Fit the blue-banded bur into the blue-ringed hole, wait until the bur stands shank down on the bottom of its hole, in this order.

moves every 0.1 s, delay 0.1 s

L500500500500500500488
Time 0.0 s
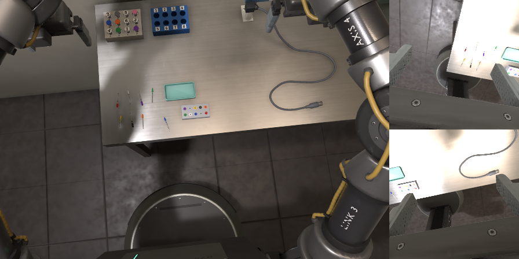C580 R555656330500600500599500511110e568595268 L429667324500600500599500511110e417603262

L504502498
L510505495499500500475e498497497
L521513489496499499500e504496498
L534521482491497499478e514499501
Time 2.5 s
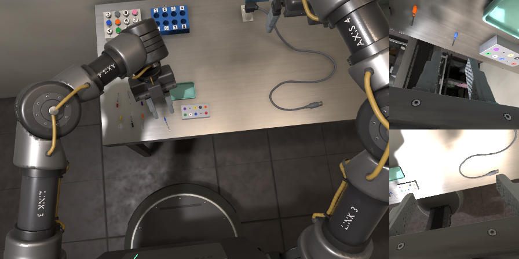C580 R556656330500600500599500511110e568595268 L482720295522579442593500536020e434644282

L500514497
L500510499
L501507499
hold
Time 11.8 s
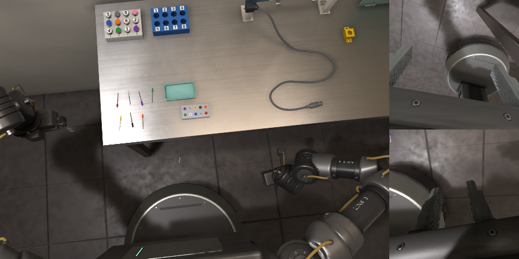C580 R575810261496599515597500526035e634707255 L400735285501600493598500519110e362645245

R500522500e500523500 L500522500e500523500
R500523500e500523500 L500523500e500523500
R500523500e500523500 L500522500e500523500
R500524500e500524500 L500523499e500523500
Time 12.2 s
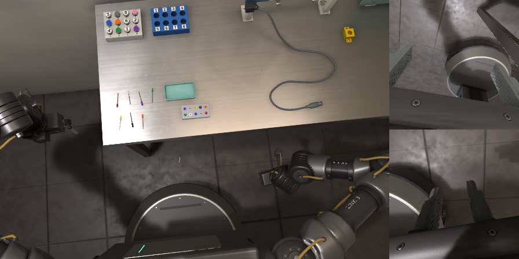C580 R575819261496599515597500526035e634716255 L400744285501600493598500519110e362654245

R500522500e500523500 L500522500e500522500
R500523500e500524500 L500524499e500523500
R500523500e500523500 L500523500e500523500
R500523500e500523500 L500522500e500523500
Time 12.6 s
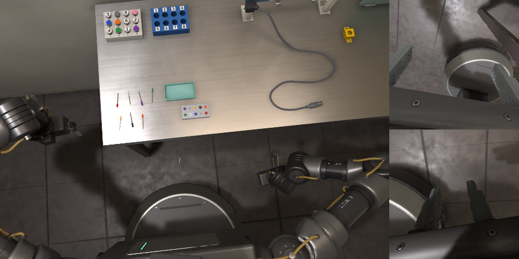C580 R575828261496599515597500526035e634726255 L400754285501600493598500519110e362663245

R500521500e500522500 L500521500e500522500
R500523500e500523500 L500524500e500524500
R500523500e500524500 L500524500e500524500
R500525500e500525500 L500525500e500525500
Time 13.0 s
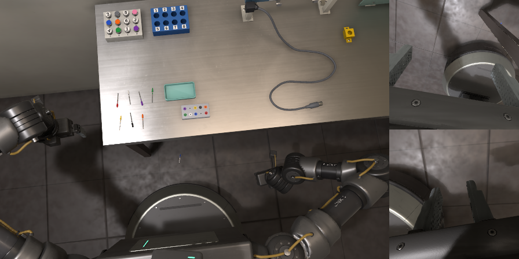C580 R575837261496599515597500526035e634735255 L400763285501600493598500519110e362673245

R500525500e500525500 L500525500e500524500
R500524499e500524500 L500524500e500524500
R500524499e500524500 L500524500e500524500
R500523500e500524500 L500523500e500524500
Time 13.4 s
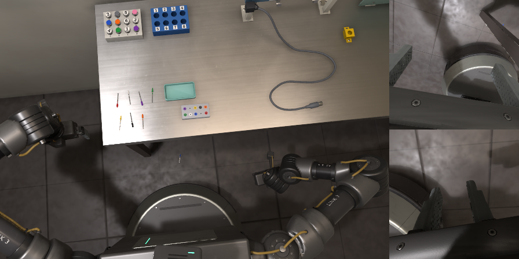C580 R575847261496599515597500526035e634744255 L400772286501600493598500519110e362682245

R500524500e500524500 L500523499e500524500
R500524500e500524500 L500524500e500524500
R500525500e500524500 L500525500e500525500
R500524500e500524500 L500524500e500524500
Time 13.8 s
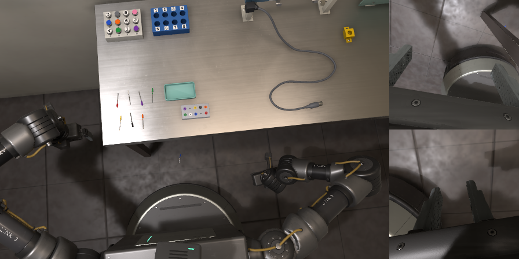C580 R575856261496599515597500526035e634754255 L400782285501600493598500519110e362692245

R500523500e500523500 L500523500e500523500
R500522500e500523500 L500522500e500523500
R500522500e500523500 L500523500e500523500
R500523500e500523500 L500523500e500523500
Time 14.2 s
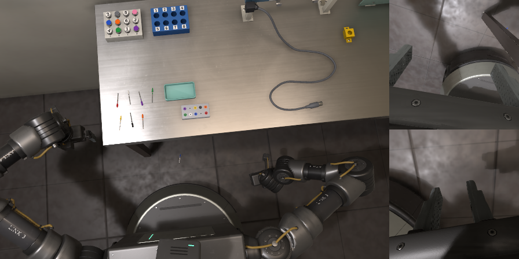C580 R575865261496599515597500526035e634763255 L400791285501600493598500519110e362701245

R500523500e500523500 L500523500e500523500
R500523500e500523500 L500522500e500523500
R500523500e500523500 L500523500e500523500
R500523500e500523500 L500523500e500523500
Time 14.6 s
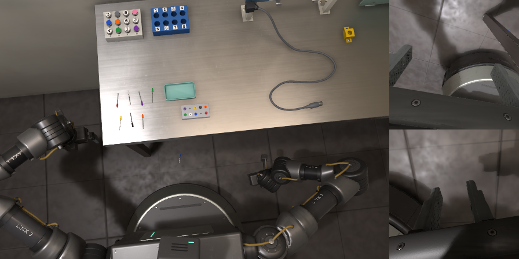C580 R575874261496599515597500526035e634772255 L400800285501600493598500519110e362710245

R500522500e500523500 L500523500e500523500
R500521500e500522500 L500521500e500522499
R500519500e500521500 L500519499e500521498
R500516500e500519501 L500516499e500518498
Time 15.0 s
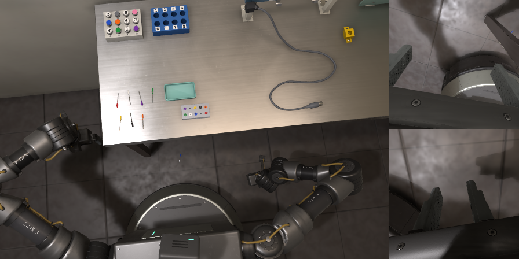C580 R575882261496599515596500526035e634780255 L400808285501600493598500519110e362718245

R500513500e500515500 L500513500e500515499
R500509500e500510500 L499509500e500510500
R500506500 L500505500
hold
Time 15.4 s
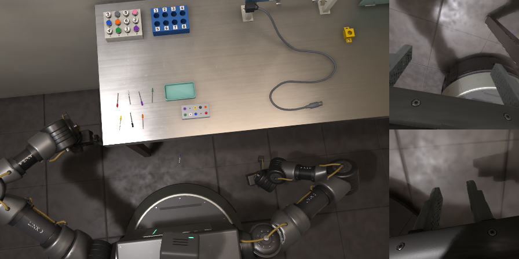C580 R575886261496599515597500526035e634785255 L400812285501600493598500519110e362723245

R500501500
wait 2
R500502500 L500502500
R500507500e500507501 L500507500e500507500
R500514500e500515501 L500514500e501515500
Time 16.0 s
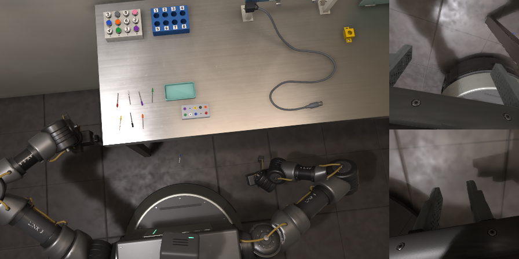C580 R575887261496599515597500526035e634786255 L400813285501600493598500519110e362723245

R500522500e500522500 L500522500e500522500
R500527500e500526499 L500527500e500525501
R500529500e499527499 L500529500e499527502
R500527500e500525500 L499527500e500526501
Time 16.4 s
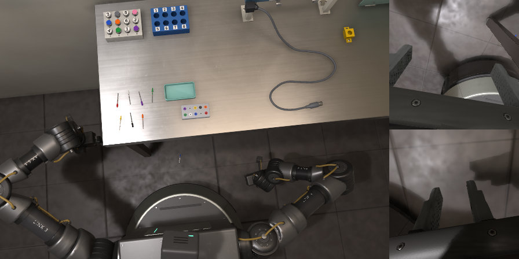C580 R575897261496599515597500526035e634795255 L400823285501600493598500519110e362733245

R500524500e500524500 L500524500e500524500
R500523500e500524500 L500524500e500524500
R500524500e500524500 L500524500e500524500
R500523500e500523500 L500523500e500524500
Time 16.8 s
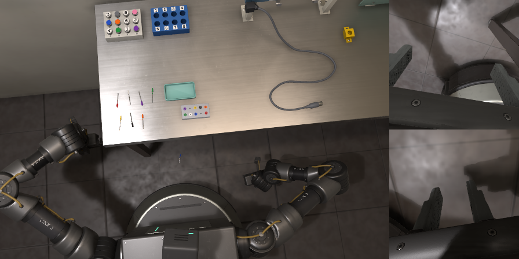C580 R575907261496599515597500526035e634805255 L400833285501600493598500519110e362742245

R500523500e500523500 L500522500e500523500
R500520500e500522500 L500521500e500522499
R500515500e501518501 L500515500e501518498
L500507500
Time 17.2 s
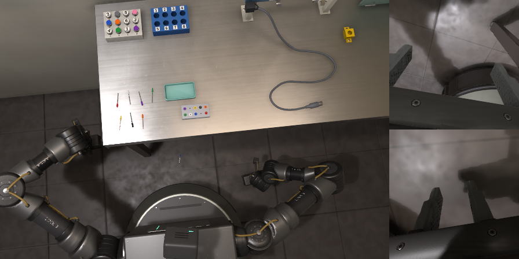C580 R575915261496599515597500526035e634813255 L400841285501600493598500519110e362751245

hold
hold
hold
hold
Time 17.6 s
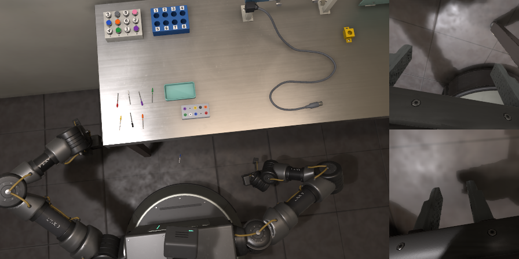C580 R575915261496599515597500526035e634814256 L400841285501600493598500519110e362751245

hold
R493500501497500499500
R485500504493500498500
R470500509487500497500
R459499512483501495500
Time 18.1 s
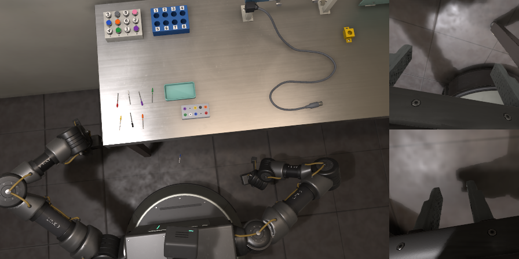C580 R571915262497600509596500526035e626814266 L400841285501600493598500519110e362752245

R450497514480502494500
R446497515479503494500
R445497515480503495500e428500540
R444498515482504495500e432501531
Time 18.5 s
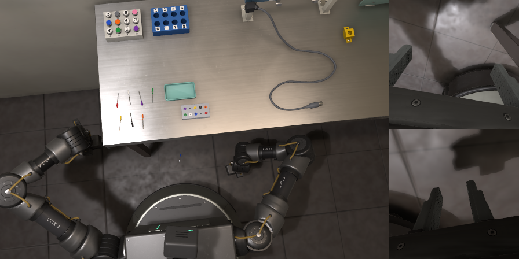C580 R552915267504598483597500523035e598814287 L400841285501600493598500519110e362751245

R444498514483505496500e435504523
R444499513484507497500e439507516
R443500513486508498500
R442500514488509499500
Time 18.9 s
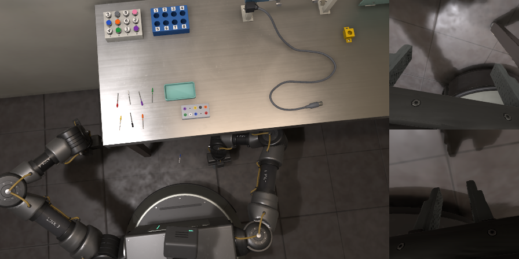C580 R531914273507592461599500516035e573817294 L400841285501600493598500519110e362751245

R443501514490509499500
R443503514492510500500
R442506514494511500500
R443508514496511500500
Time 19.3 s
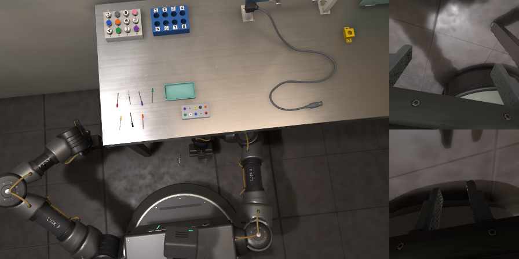C580 R508915278502585448600500503035e551821294 L400841285501600493598500519110e362751245

R450509514498509500500e446506490
R459510513500507500500
R471508511501504500500
R482506506
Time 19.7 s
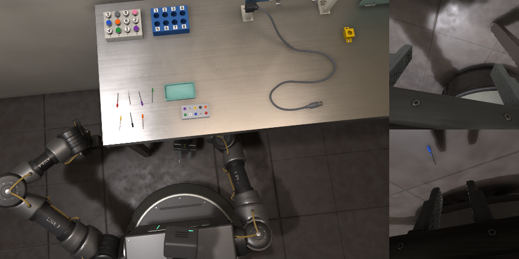C580 R489918283496584445600499491035e531824290 L400841285501600493598500519110e362751245

R492504504501501500500
hold
hold
hold
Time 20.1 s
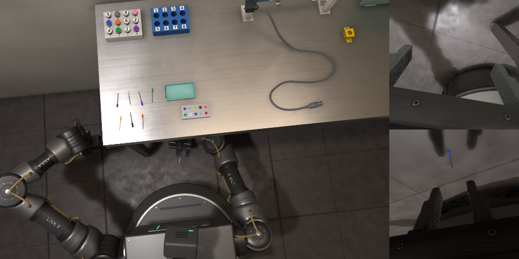C580 R486919285495584446600499490035e528824288 L400841285501600493598500519110e362751245

R500504500500501501482
R500510500500502501500
R501517500500503500500
R500521500500504500500
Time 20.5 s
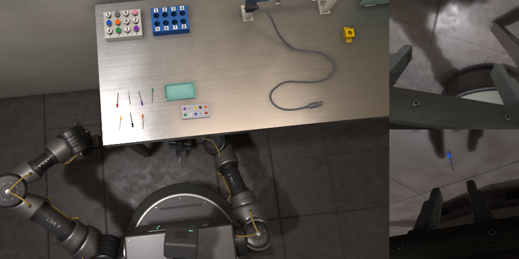C580 R486922285494584446599500489025e528827287 L400841285501600493598500519110e362752245

R500521500
R500518500
R500512500
R500507501
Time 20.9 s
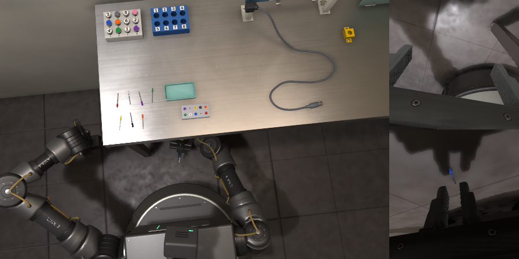C580 R486929285492584446599500485017e524832283 L400841285501600493598500519110e362752245

R500503500
hold
hold
hold
